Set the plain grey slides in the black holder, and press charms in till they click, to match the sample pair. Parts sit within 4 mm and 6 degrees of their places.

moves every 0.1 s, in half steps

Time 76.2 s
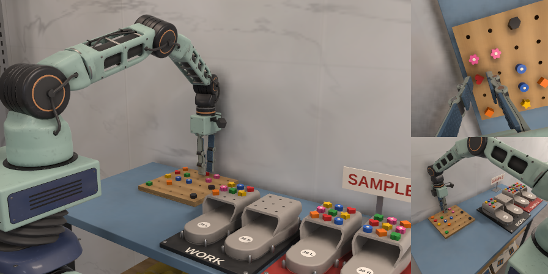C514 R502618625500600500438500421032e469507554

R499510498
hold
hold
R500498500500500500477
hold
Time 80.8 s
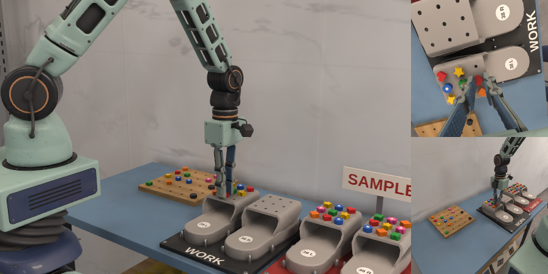C514 R513601532501600500437500422018e471462499

R498516501
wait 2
R500508500
R500502500501500502510
R498500501501500502505
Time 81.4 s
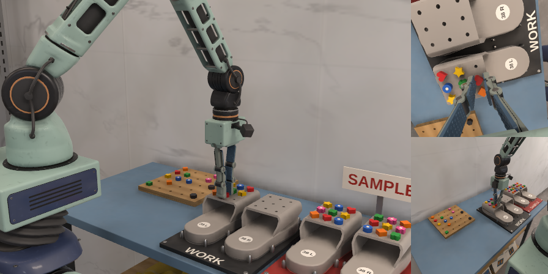C514 R513601532500600500437500422020e471462499

R500500503500500500500
hold
R500498500
R500484503
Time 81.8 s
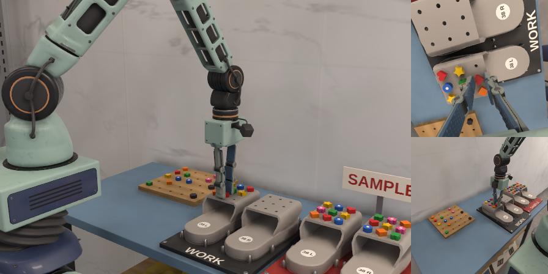C514 R513601532500600500437500422023e471462499

R496470511500500500509
R487472538
R478482569
R470496591
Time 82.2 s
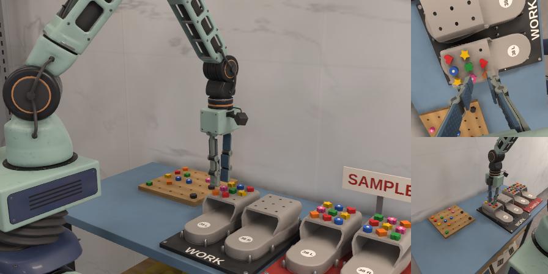C514 R510596543500600500437500422032e467460502

R466506602e501514553
R466512602e506520555
R468516603500498500500e502524560
R466518604e500528564
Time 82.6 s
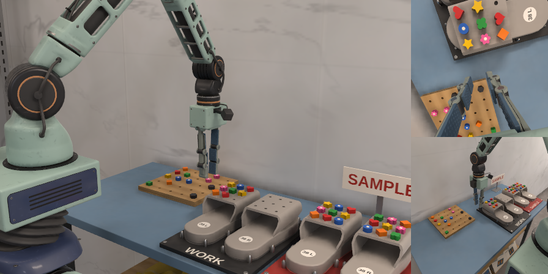C514 R502598565500600499437499422032e467464514

R466520604e500530564
R468524603502500499500e499534565
R468528600e496538565
R466530602502498499500e494544566
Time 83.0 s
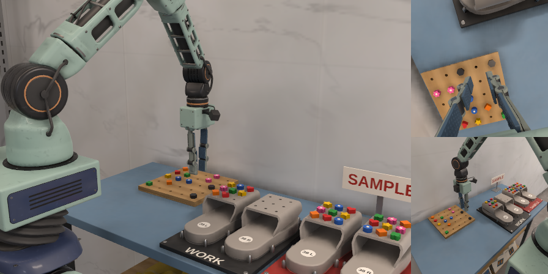C514 R495604588500600499438499422032e467472529

R467530596e492546563
R471532585e492546558
R477532570e494542546
R486528547
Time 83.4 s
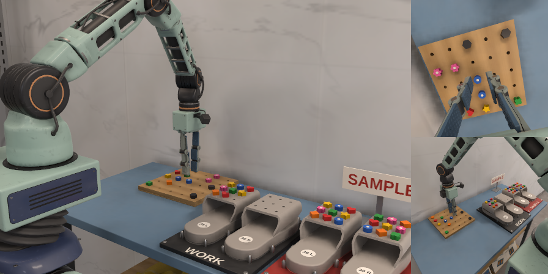C514 R489610604500600499438499422032e466482542

R491524528
R498514510
hold
hold
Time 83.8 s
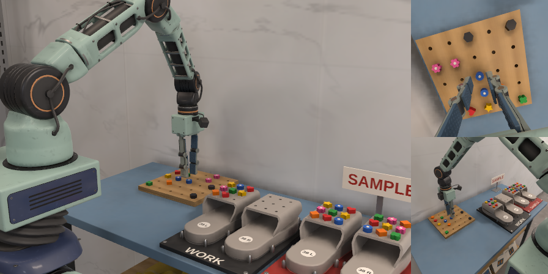C514 R488613607500600500438500421032e465486545

hold
R500514500
R500528500
R500528500
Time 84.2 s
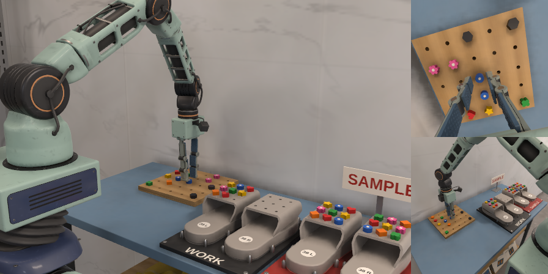C514 R488617607500600500438500421032e466487546

R500520500
hold
hold
R498500501
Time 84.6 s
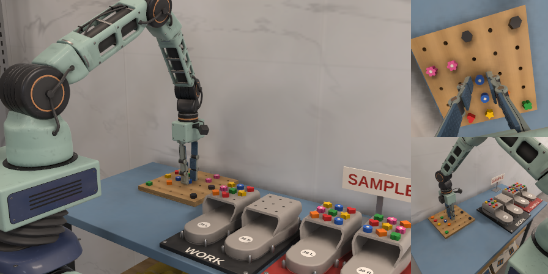C514 R488619607500600500438500422032e466489547

R497500500500500500477
hold
R500500500
hold
hold
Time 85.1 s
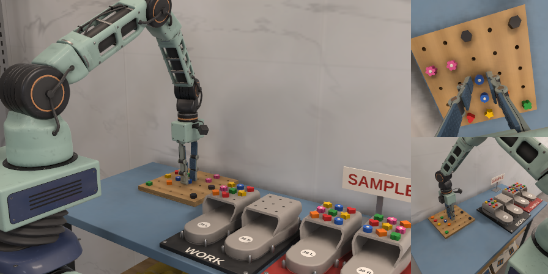C514 R488619607500600500438500422032e466489547

hold
hold
hold
hold
